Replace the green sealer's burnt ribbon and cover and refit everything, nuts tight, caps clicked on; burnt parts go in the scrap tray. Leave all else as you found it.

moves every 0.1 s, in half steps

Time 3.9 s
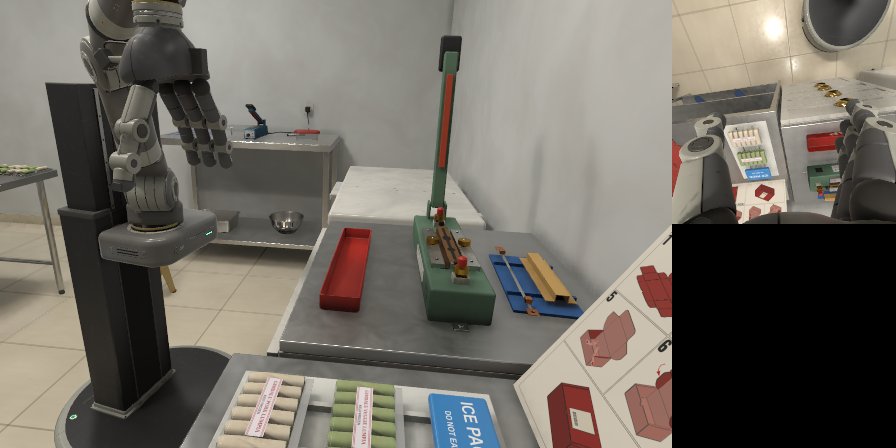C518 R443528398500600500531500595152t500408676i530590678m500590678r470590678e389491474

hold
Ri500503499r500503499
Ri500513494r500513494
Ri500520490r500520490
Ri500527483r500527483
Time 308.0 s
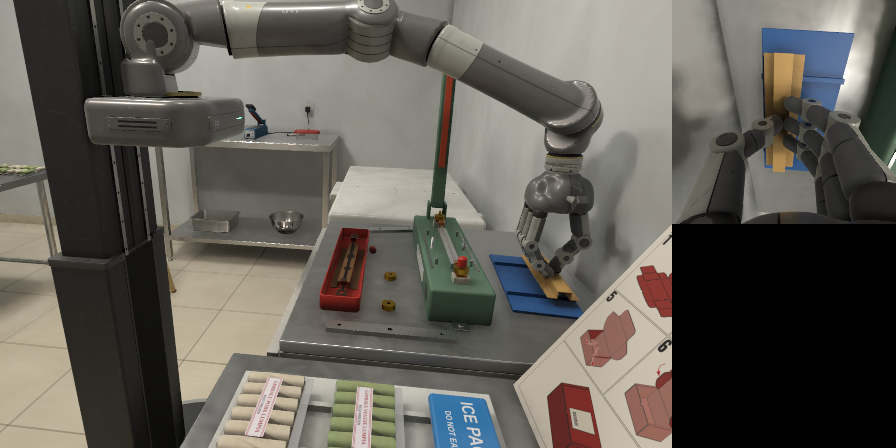C518 R606577433505600499402505518000t500486676i530509678m500509678r470510678e517473469

R500462500
R500460500
R500474500
hold
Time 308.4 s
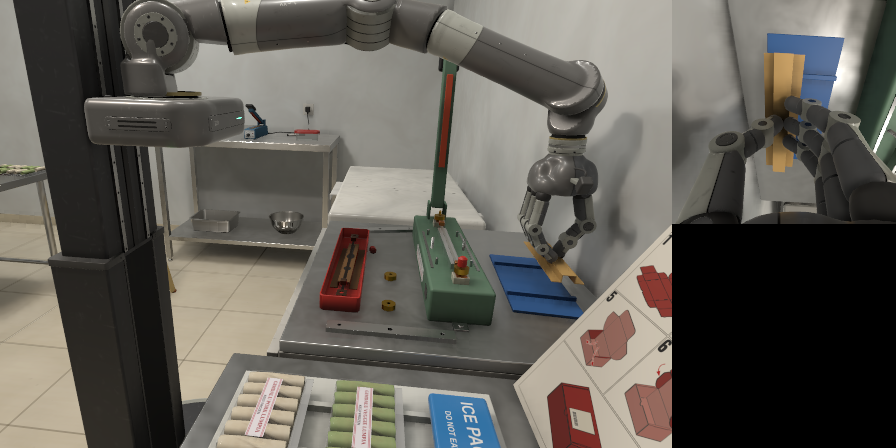C518 R606569434505600499402505518000t500487676i530509678m500509678r470509678e516468470

R500500500
hold
hold
hold
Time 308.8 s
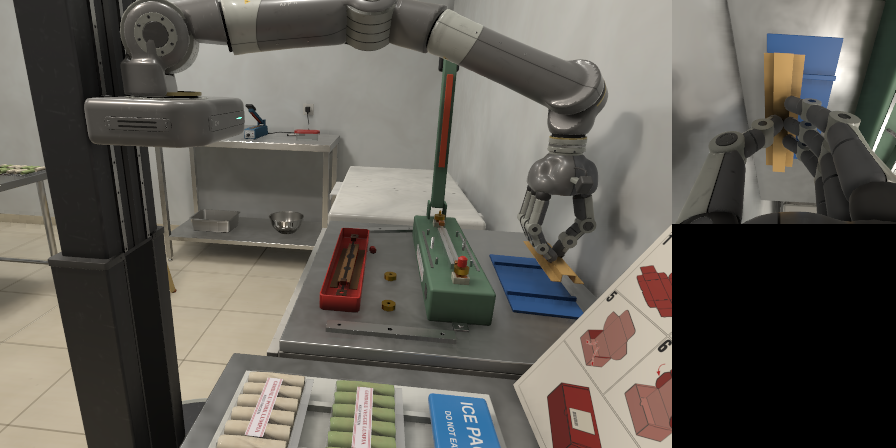C518 R606569434505600499402505518000t500487676i530509678m500509678r470509678e516468470

R498458501
R491422500
R463426506
R431460510500498500500
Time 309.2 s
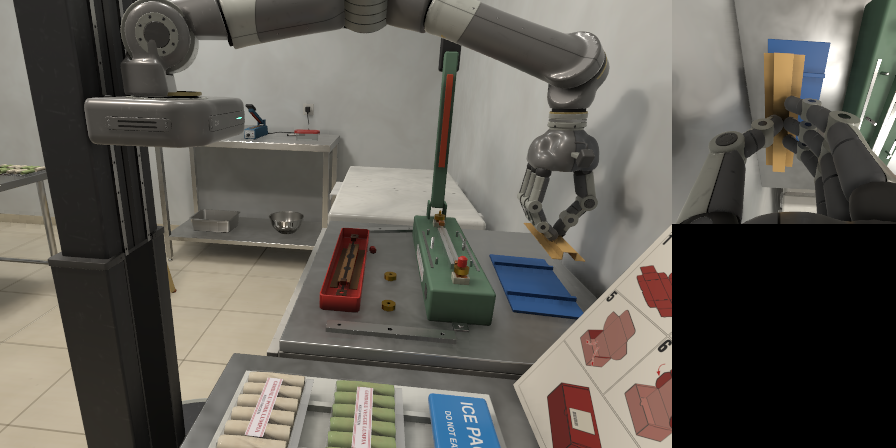C518 R602557434506600499402506518000t500486676i530509678m500509678r470509678e513457474

R413478515500496500500
R398490516501496502500
R389496517499496503500
R381500519499496503500e448430546
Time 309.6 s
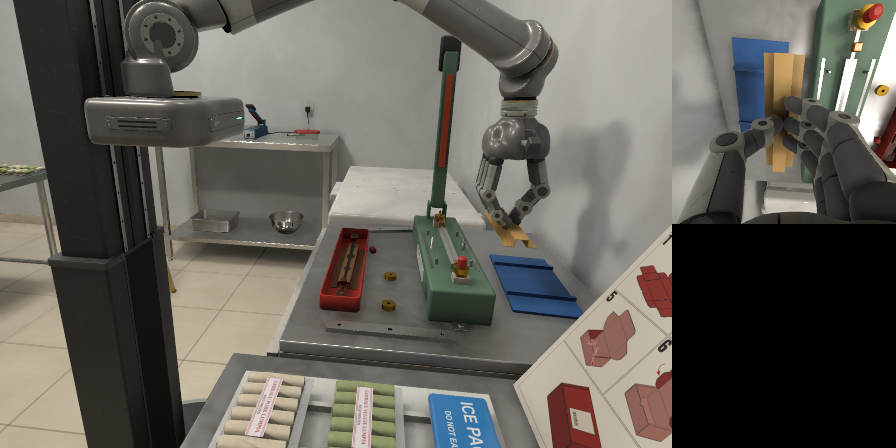C518 R581554437506600499401506515000t500486676i530509678m500509678r470509678e503439485

R381504519499496503500e450438538
R399520515499496503500e463458524
R426534510501496502500e482480512
R463530504e496498505
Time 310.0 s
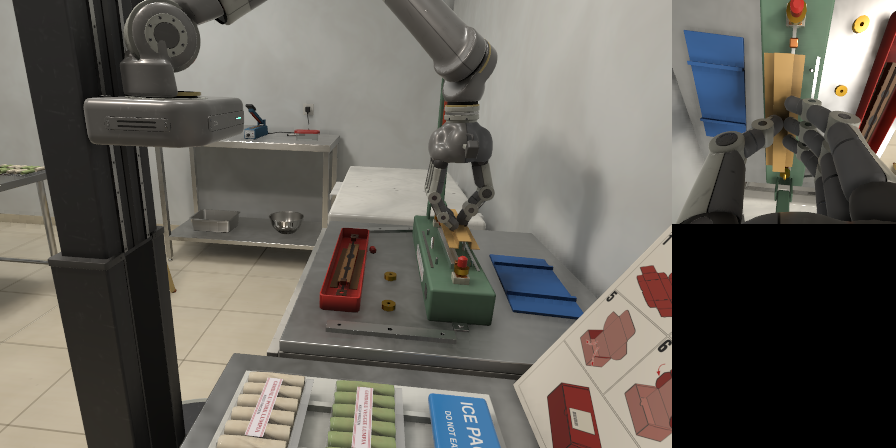C518 R559558441506600500401506512000t500486676i530509678m500509678r470509678e495428491

R489516501e503506501
R500506500499500503500e504506500
hold
hold
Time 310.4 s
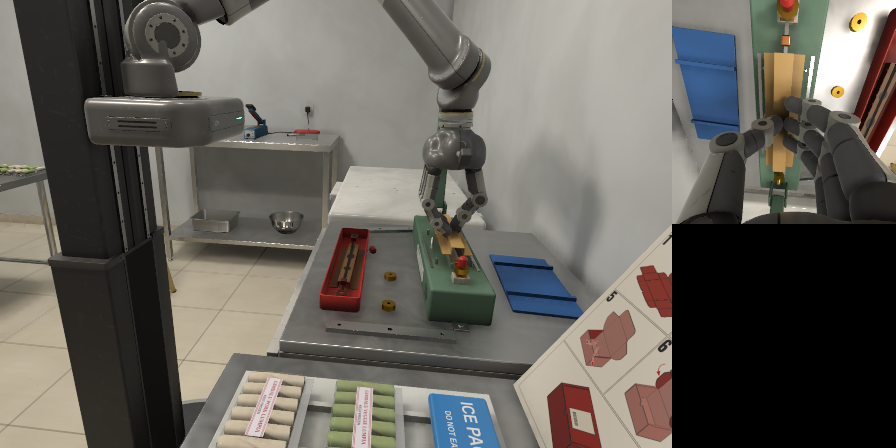C518 R558560441505600500401505512000t500486676i530509678m500509678r470510678e495429491

hold
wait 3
R498504501
R497508499
R497512499
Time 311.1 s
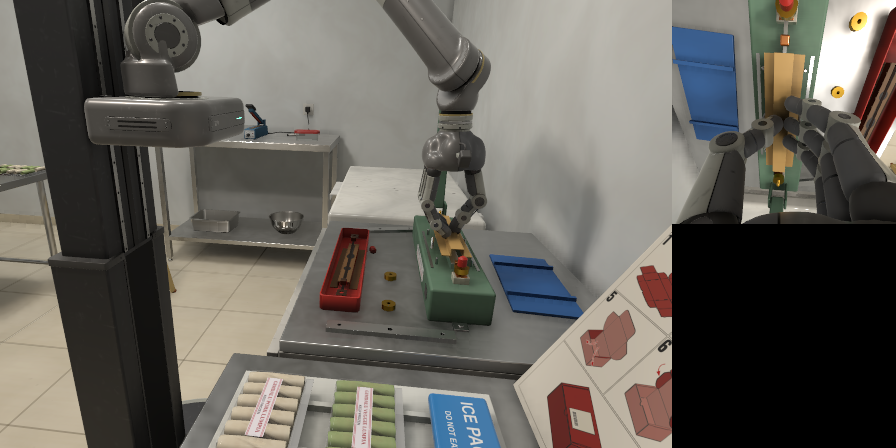C518 R557561441505600499401505512000t500486676i530509678m500509678r470510678e496430491

R500512500
R500512500
R500514500
R500514500
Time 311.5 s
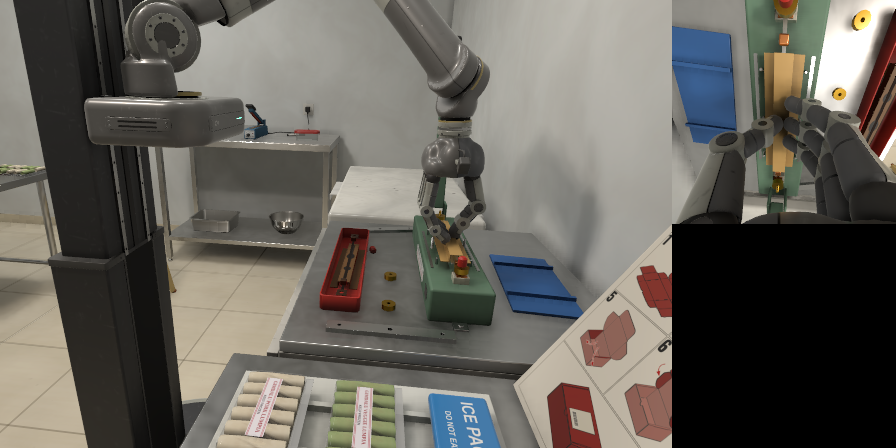C518 R557564441505600499401505512000t500486676i530509678m500509678r470510678e497431491

R500514500
R500512500
R500512500
hold
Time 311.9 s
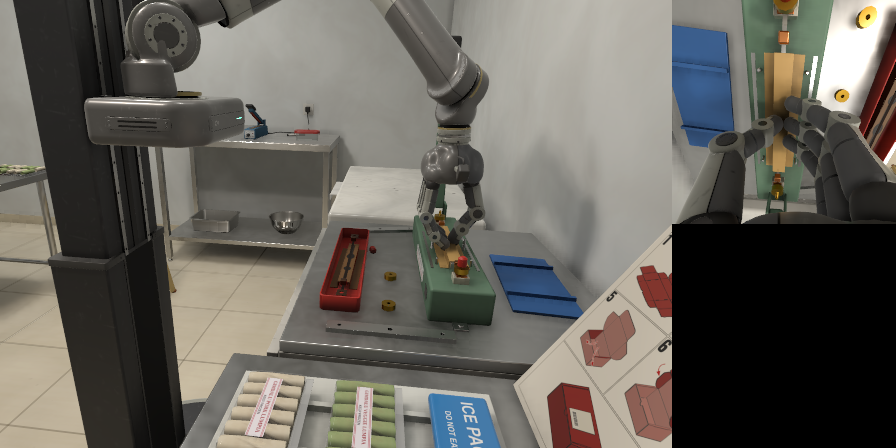C518 R557567441505600499401505512000t500486676i530509678m500509678r470510678e498433490

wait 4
Rt500521489i500489495m500490495r500491496
Rt500511494i500496497m500496497r500497498
Rt500500498i500503499m500503499r500503499
Rt500496500i500506500m500506500r500506500
R500500500t500495501i500506501m500506501r500506501
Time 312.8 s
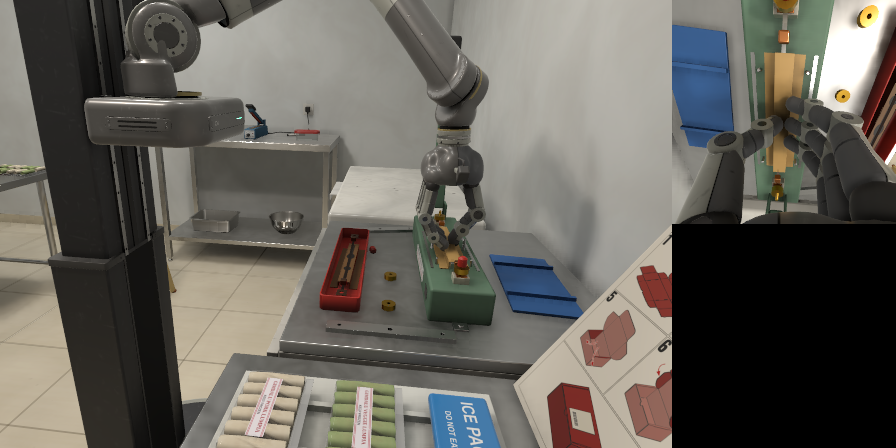C518 R557568441505600499401505512003t500486675i530512677m500512677r470512677e498433490

Ri500504501m500504501r500504501
hold
Rt500499500
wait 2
R500488500
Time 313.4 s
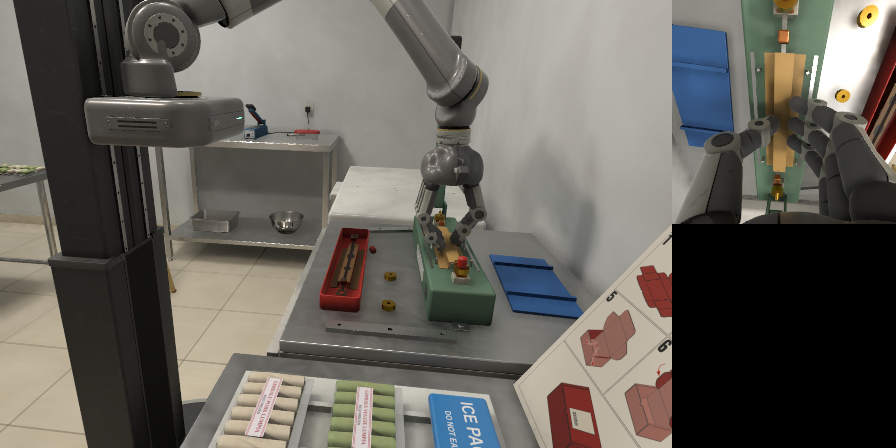C518 R557568441505600499401505512010t500482676i530516678m500516678r470516678e498433490

R500474500498494501500
R500462500499462503500
R499458498500426504500
R503454496499412507500
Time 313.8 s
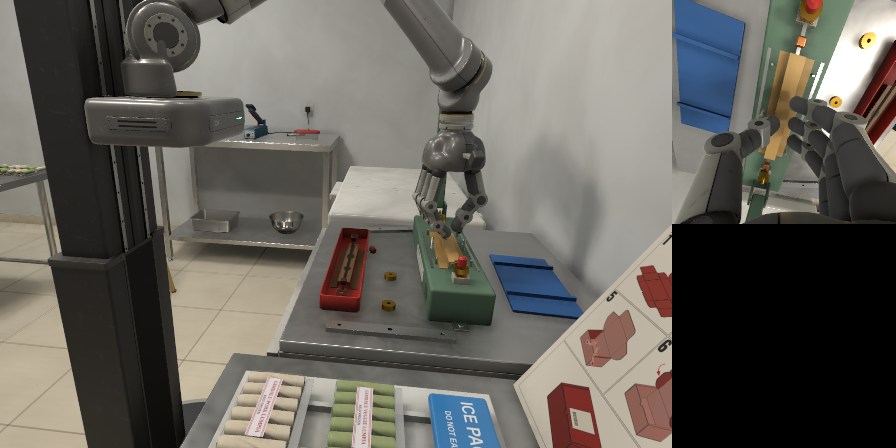C518 R557560441504600500402503483010t500482676i530516678m500516678r470516678e495427487

R503456496499416507500
R501472502498448505500
hold
R500500500500498500500
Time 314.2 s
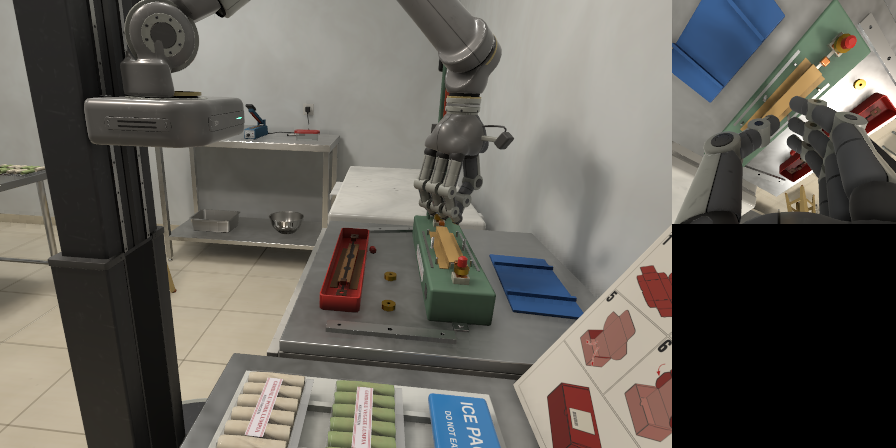C518 R557554441500600500416500445010t500482676i530516678m500516678r470516678e493422483

hold
hold
hold
Rt500490504i500516504m500510503r500515504
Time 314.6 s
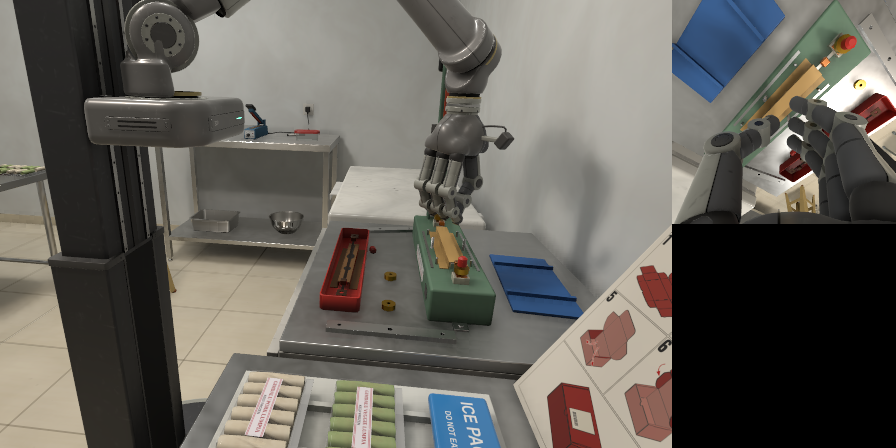C518 R557554441500600500416500445010t500482676i530516678m500516678r470516678e493422482

Rt500469508i500553505m500535507r500549507
Rt500441504i500581494m500558503r500581495
Rt500441498i500584477m500561496r500581480
Rt500453492i500549481m500541493r500552479
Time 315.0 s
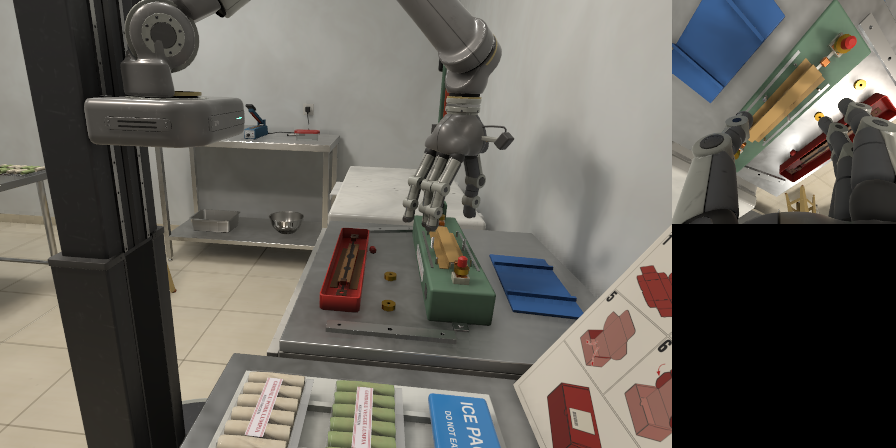C518 R557554441500600500416500445094t500443684i530581681m500561685r470580682e493422482

Ri500521488
Rt500487495i500513490r500515489
Ri500511491r500511491
R494500506t500502499m500497500
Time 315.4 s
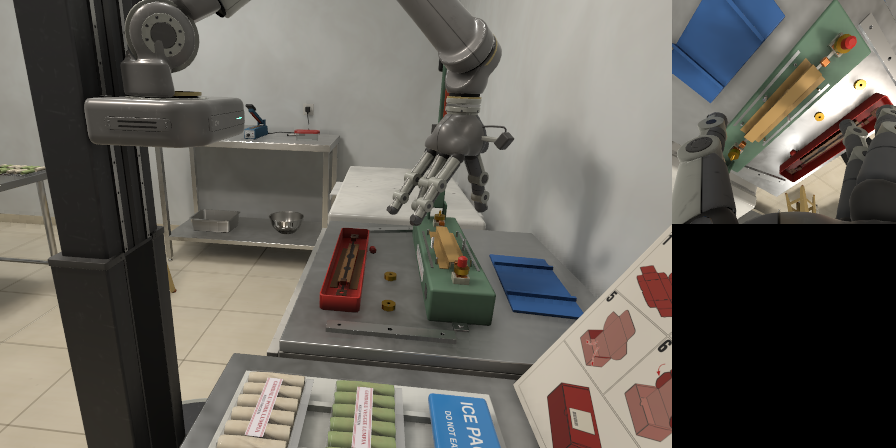C518 R557554441500600500416500445152t500409677i530620661m500590678r470620661e493422482

R468500529501500497500t500511500m500489500r500503497
R440498553504500495500t500511500m500489500
R429496570504494495500t500510499m500490499
R435496573503486496500t500508499m500490499
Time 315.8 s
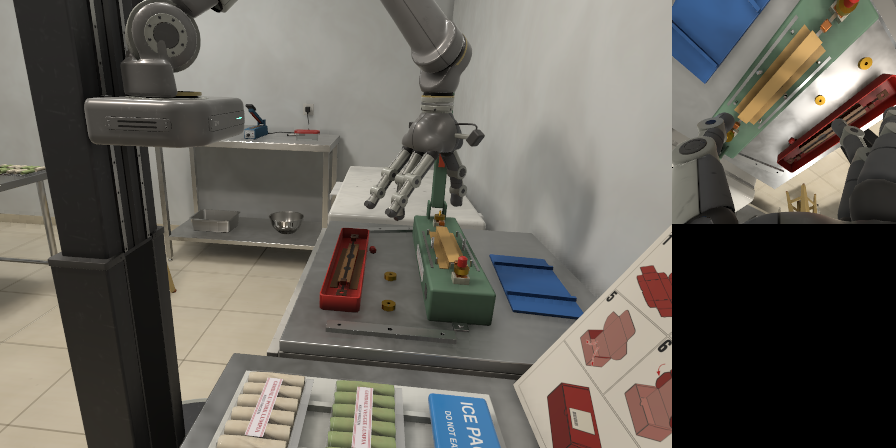C518 R549554449502600502417503445136t500419677i530625657m500578679r470624657e485415486

R450500581501472497500t500507499m500489499
R465500591502458499500t500506500m500489500
R474500596501450502500t500506500m500488500
R479500595501444502500t500507500m500487500
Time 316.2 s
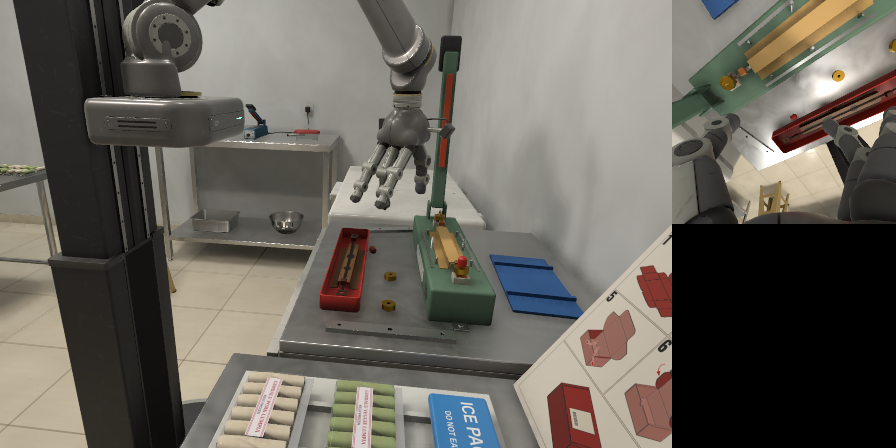C518 R538553471504600504437505422112t500428676i530625657m500563678r470625657e476409490

R481500596500442500500t500508500m500488500
R483500595500442500500t500509500m500488500
R481500596501442502500t500509500m500488500
R481500596501442502500t500509500m500488500
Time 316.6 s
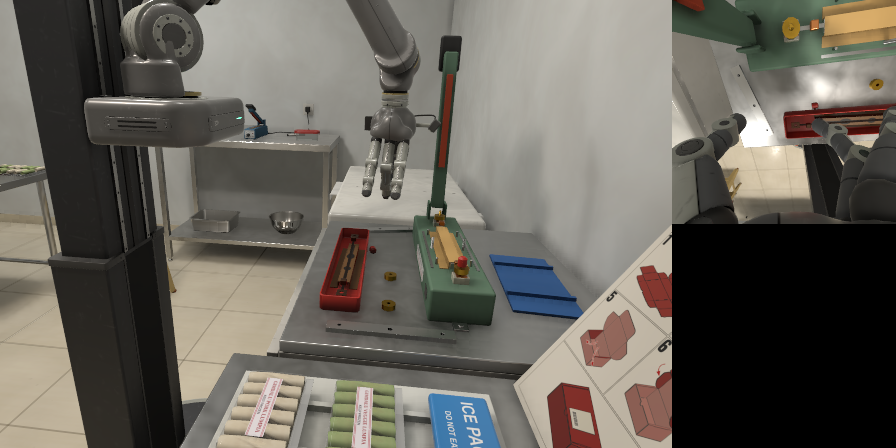C518 R534554489502600504472505404090t500436676i530625657m500549678r470625657e472407494

R483500595502442499500t500510500m500488500
R482500589502448499500t500510500m500488500
R488502554500468500500t500510500m500488500
R496506518t500511500m500488500
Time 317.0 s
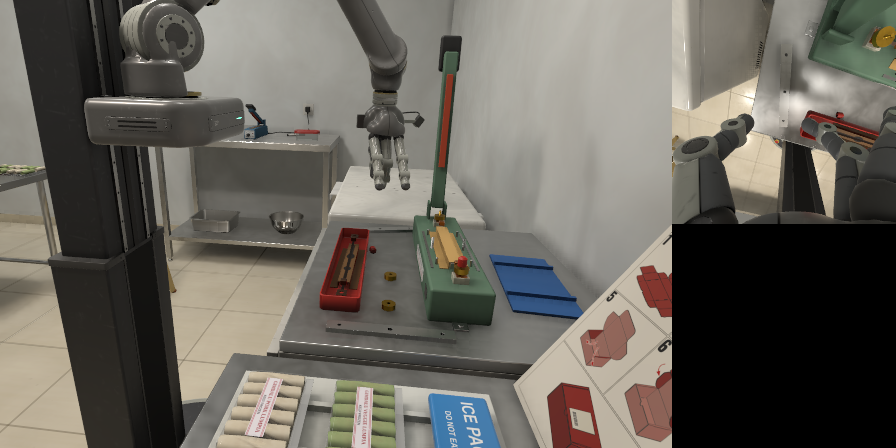C518 R530554510500600505514504401062t500448676i530625657m500533678r470625657e469408499

R502506499t500512500m500488500
R501506497t500512500m500488500
R499506498t500512500m500495500
R499506498t500513500m500495500
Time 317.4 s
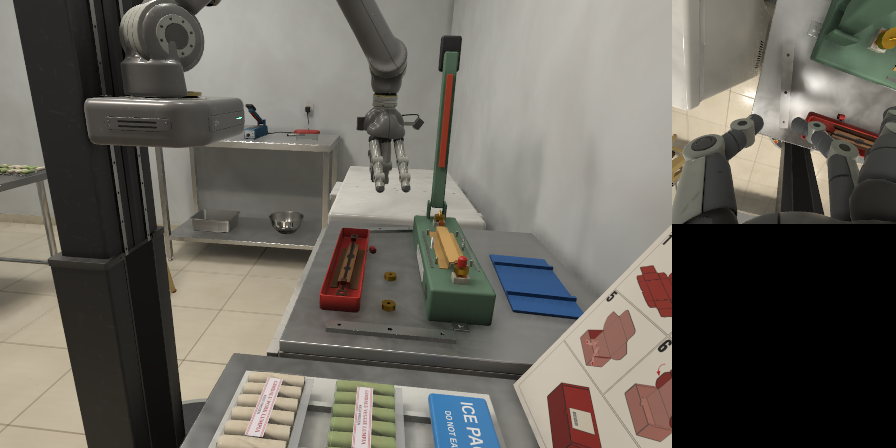C518 R530555510500600505515505401035t500461676i530625657m500520678r470625657e470409499

R502506499t500513500
R502512499t500513500
R500540500t500503499m500498499
R500570500t500506498i500497503m500490497r500497503
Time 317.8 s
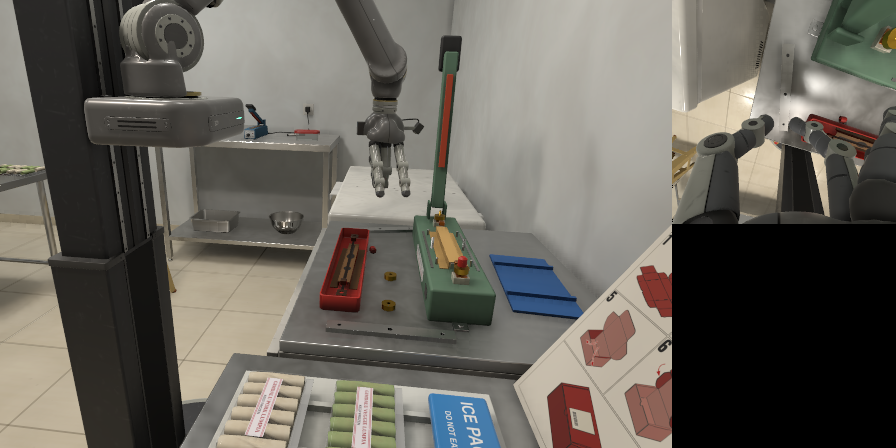C518 R530560510500600505514505401019t500474676i530625657m500517678r470625657e473411500

R500584500t500504500i500499500m500501500r500500501
R499578498m500503501
R499548498t500504501i500501499r500501499
Rt500505498i500503497m500493497r500499500
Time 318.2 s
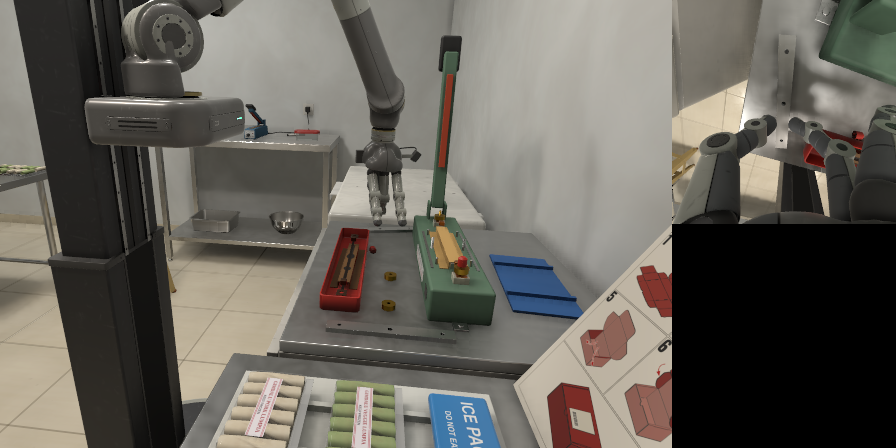C518 R530576510499600505514505401015t500478676i530620661m500517678r470624658e482421502

Rt500512495i500500499m500480492r500497503
Rt500501500i500505496m500502501r500504497
R500500500i500505496r500505496
Ri500505496
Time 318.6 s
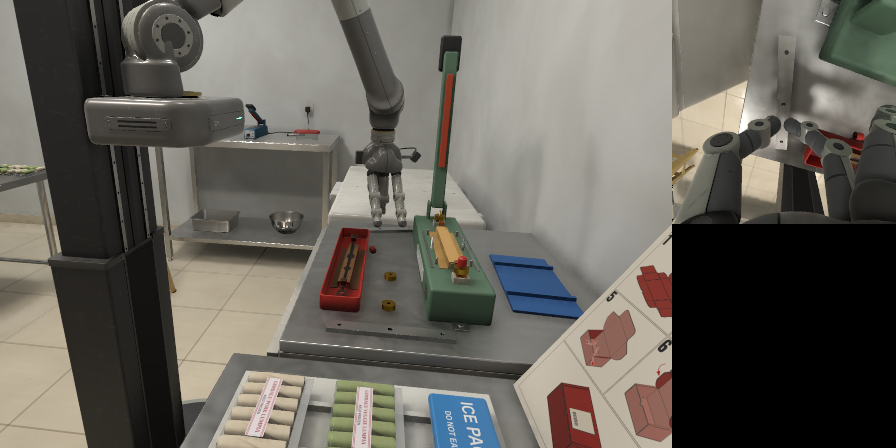C518 R530575510500600505514505401007t500483675i530621660m500513677r470624658e482420502

Ri500504497
hold
R500504500
R500526500
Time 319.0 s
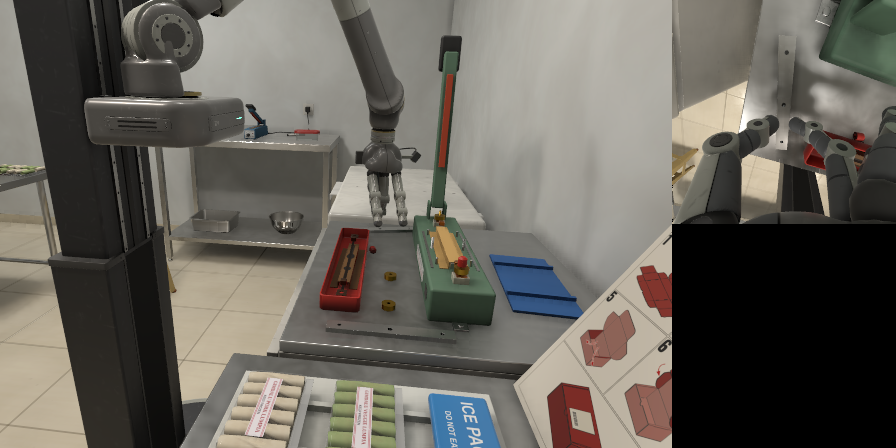C518 R530576510500600505514505401012t500481676i530624657m500517678r470625657e482421502

R500546500
R500542500
R500524500t500503500m500496500
R500510500t500504500m500495500
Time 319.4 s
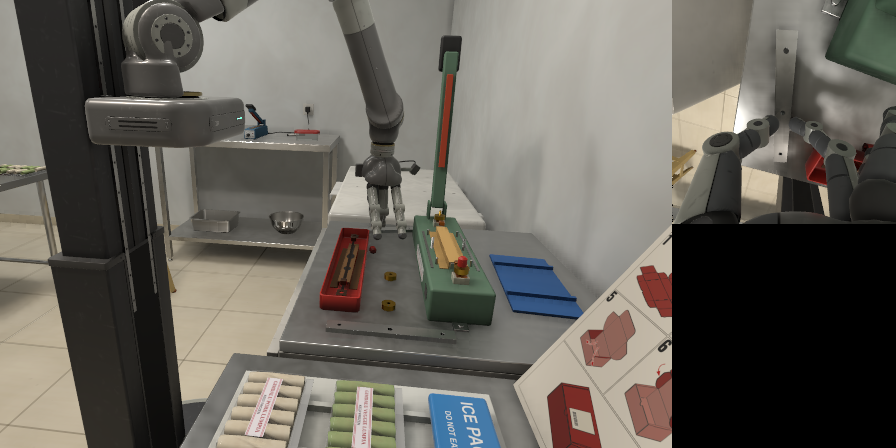C518 R530584510499600505514505401011t500482676i530625657m500516678r470625657e487426503

Rt500504500m500495500
Rt500504500m500495500
R500500500t500504500m500495500
Rt500501500m500495500
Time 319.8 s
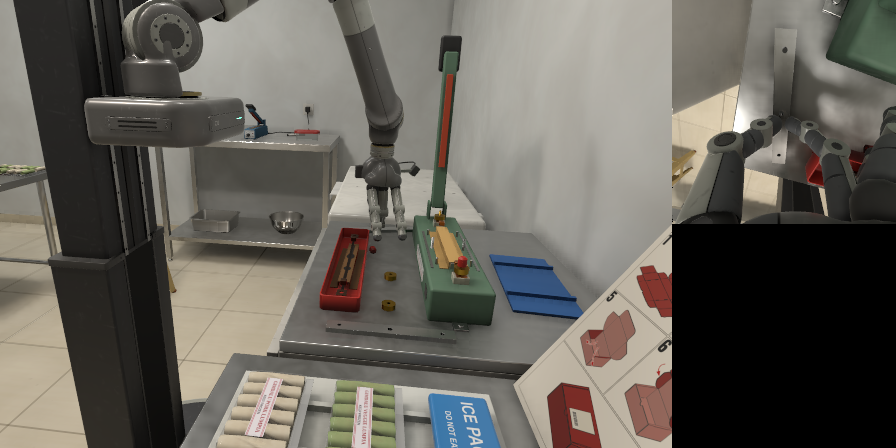C518 R531584510500600505514505401003t500485676i530625657m500511679r470625657e487427502

Rt500512494i500497503m500480490r500497503
Rt500526486i500493506m500462475r500493506
Rt500536478i500493506m500451461r500493506
Ri500492506r500492506
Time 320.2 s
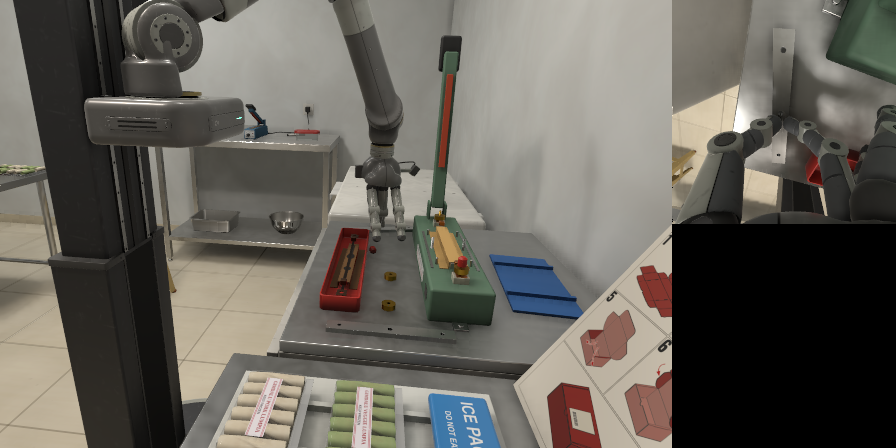C518 R531584510500600505514505401001t500485676i530619662m500509678r470619662e487427502

R500494500i500492506r500492506
R500486500i500492506r500492506
R500478500i500492505r500492505
R500472500i500492505r500492505
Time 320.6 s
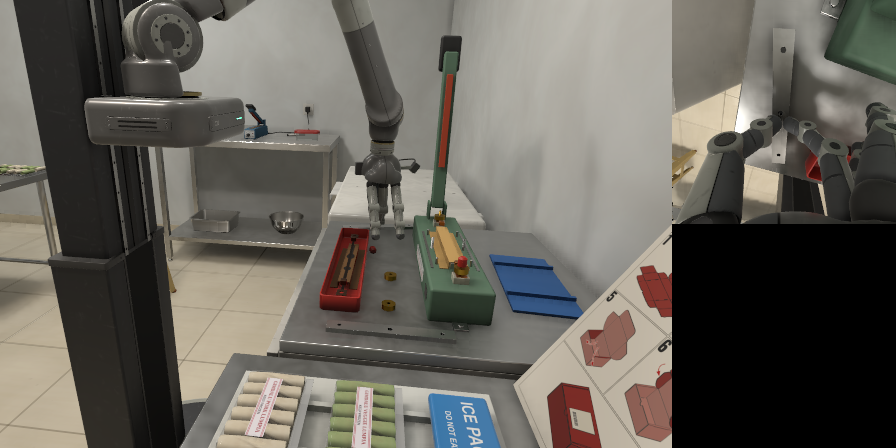C518 R530582510500600505514505401001t500485676i530610669m500509678r470610669e486425502

R500462500i500492505r500493504
R499460498i500492505r500493504
R500474500
R500492500i500497501r500495502
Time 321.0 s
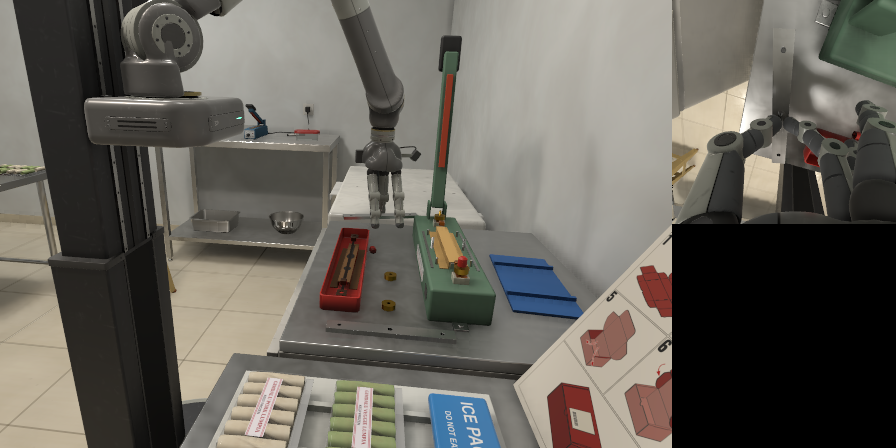C518 R530574510500600505514505401001t500485676i530600674m500509678r470601674e481420502

R502498499
Ri500499500r500496502
Ri500497501r500496502
hold
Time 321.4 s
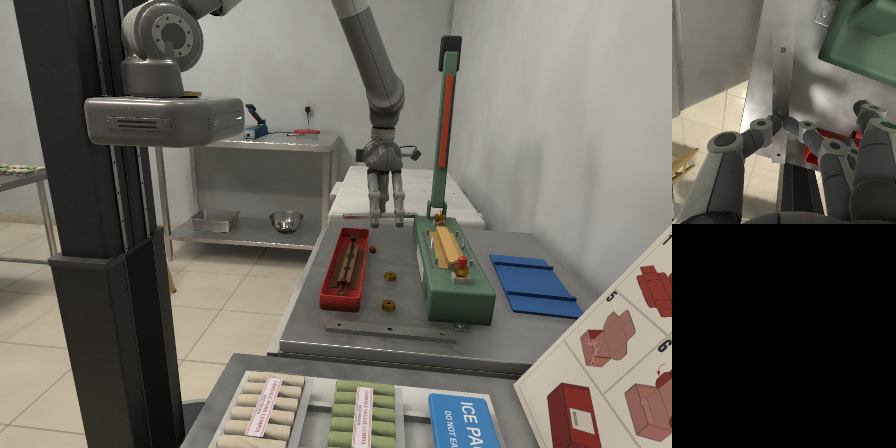C518 R530574510500600505514505401001t500485676i530598675m500509678r470596676e481420502

R500500500i500497501
hold
R500492500
R500456500
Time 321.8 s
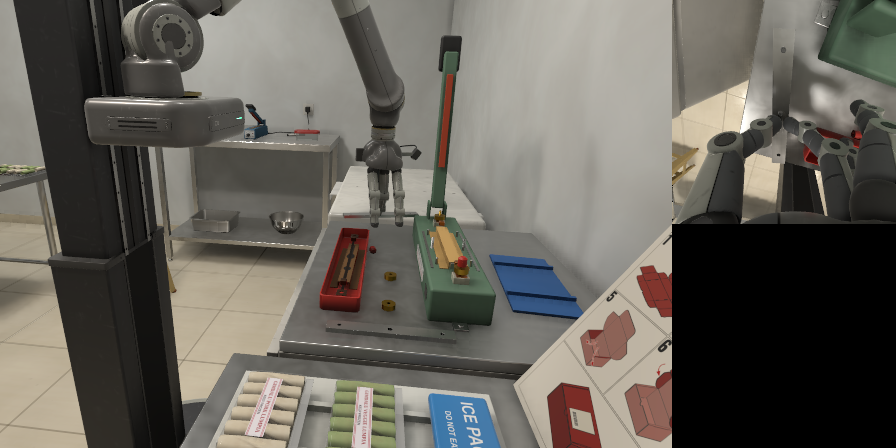C518 R530573510499600505514505401001t500485676i530595676m500509678r470595677e481419502

R500420496500504500500
R501414468500528500500
R505432434501556502500
R511464403501582502500
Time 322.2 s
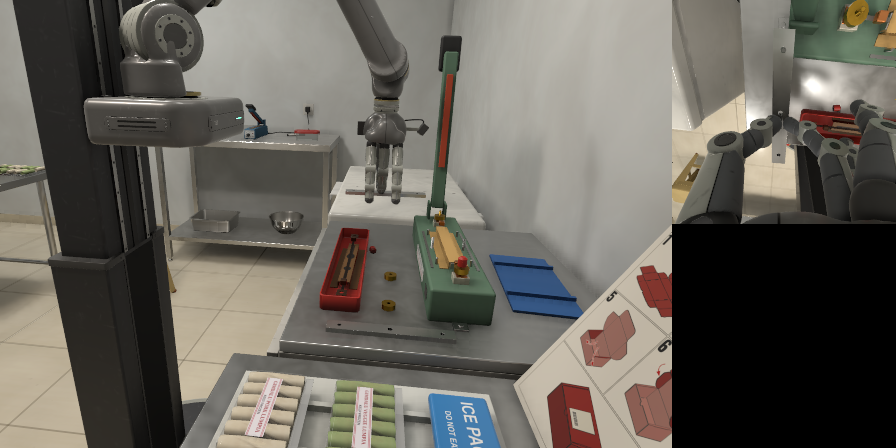C518 R531557503501600505493505400001t500485676i530595676m500509678r470595677e472409498

R514490386500598500500
R513498380500604500500
R513500377498606501500
R513500377498606501500
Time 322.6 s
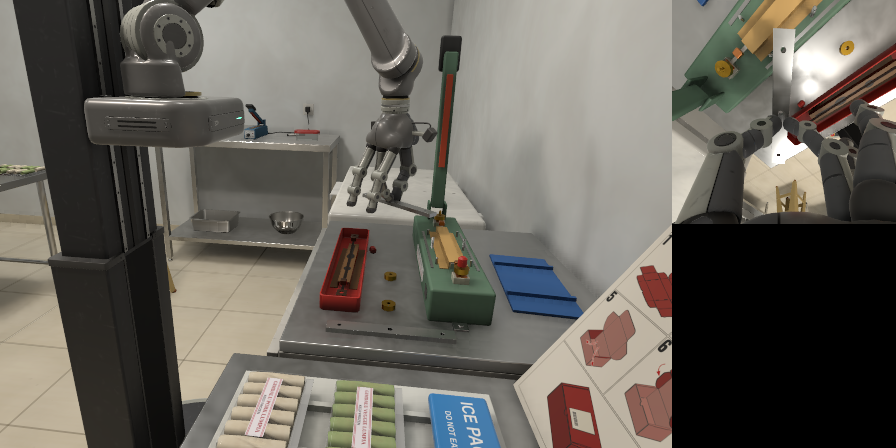C518 R534556476504600504424505436001t500485676i530595676m500509678r470595677e474409495

R517500380500604500500
R532500385500598500500
R549502397497584499500
R563518435497550499500
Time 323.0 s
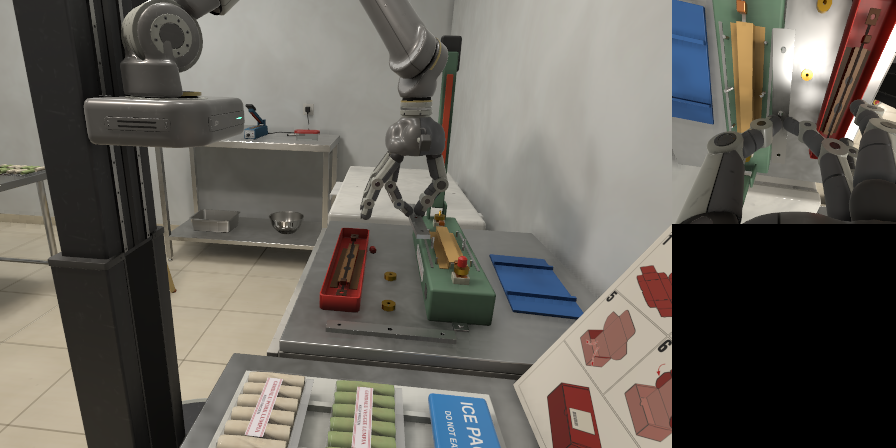C518 R543557449505600500401505509001t500485676i530595676m500509678r470595677e483417495

R565532474
R542530493
R513516500
R499504503
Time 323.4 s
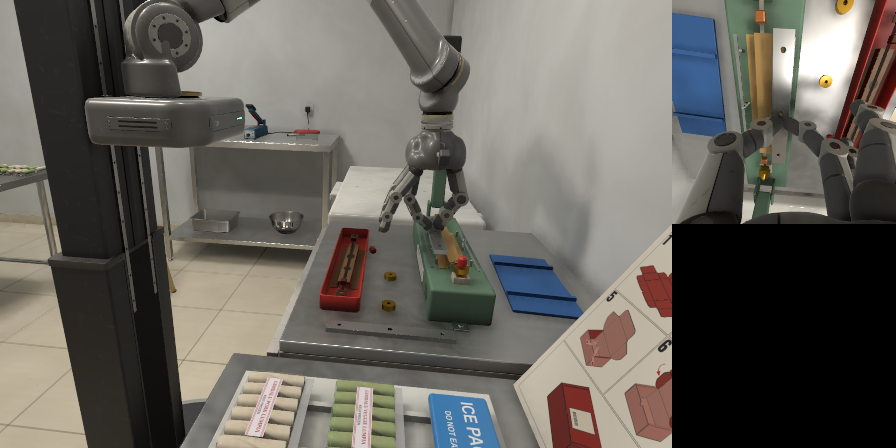C518 R550562447505600499401505512001t500485676i530595676m500509678r470595677e491426494

hold
R501500502500500500500
hold
hold
